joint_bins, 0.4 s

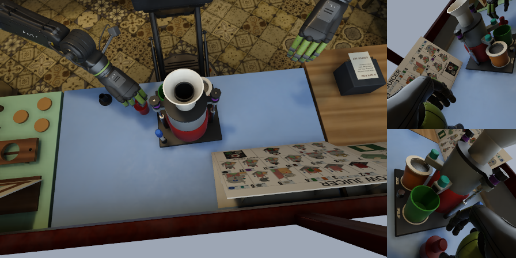R joints 107 65 -116 129 75 -42 22, 394 -168 889, 0 0 -100, 68 74 0, 39, tips 15 20 124, 23 74 125, 6 73 125, -10 40 66, -22 39 60. L joints 87 93 -68 121 107 -70 -11, 365 339 1012, 0 0 -100, -76 65 0, 39, tips 15 -20 125, 21 -73 126, 4 -74 125, -12 -74 121, -28 -76 109. Torso joints 355. Base. Camera 722 1 1513, -29 2 -96, 13 99 -2

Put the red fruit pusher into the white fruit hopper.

116 124 118 124 105 142 137 68 128 130 128 128 125 128 128 125 128 128 128 128 128 128 128 127 128 127 128 128 129 128 103 128 128 128 128 128 128 128 128 128 128 128 128 128 128 128 129 128 128 128
